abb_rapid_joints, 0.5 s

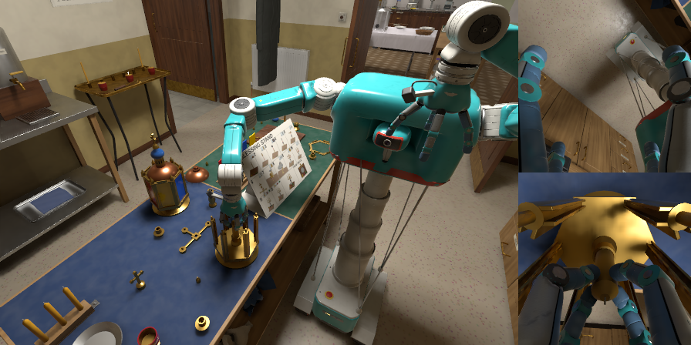R joints 62 62 -70 80 -95 77 70, 514 -386 948, 0 -1 -100, -77 64 0, 18, tips 0 -15 122, 15 0 123, 0 16 123, -16 0 123. L joints 114 35 -59 75 -67 115 -17, 414 67 1359, 0 0 -100, 0 -100 0, 126, tips 0 73 123, 73 0 123, 0 -73 123, -73 0 123. Torso joints 543. Base. Camera 1020 7 1645, -69 -40 -60, -50 87 -1
T_ROB_R: MoveAbsJ [62.3,61.6,-70.4,79.6,-94.7,77.1,70.3], vmax, fine, tool0;
T_ROB_R: g_MoveTo 17.8;
T_ROB_R: Set_thumb [0.0,-15.2,122.5];
T_ROB_R: Set_index [15.5,0.0,122.6];
T_ROB_R: Set_middle [0.0,16.0,122.9];
T_ROB_R: Set_ring [-15.7,0.0,122.8];
T_ROB_L: MoveAbsJ [114.0,35.4,-58.8,74.6,-66.7,115.1,-16.9], vmax, fine, tool0;
T_ROB_L: g_MoveTo 126.1;
T_ROB_L: Set_thumb [0.0,72.7,123.1];
T_ROB_L: Set_index [72.8,0.0,123.1];
T_ROB_L: Set_middle [0.0,-72.8,123.1];
T_ROB_L: Set_ring [-72.8,0.0,123.1];
Set_torso [543.3];
Set_base [0.0,0.0,0.0];

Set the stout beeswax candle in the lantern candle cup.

T_ROB_R: MoveAbsJ [61.2,60.5,-70.9,78.4,-95.5,75.6,69.9], vmax, fine, tool0;
T_ROB_R: g_MoveTo 3.1;
T_ROB_R: Set_thumb [0.0,-0.2,113.7];
T_ROB_R: Set_index [-7.6,0.0,108.4];
T_ROB_R: Set_middle [0.0,-8.2,108.7];
T_ROB_R: Set_ring [7.4,0.0,108.6];
Set_base [0.1,0.0,0.0];
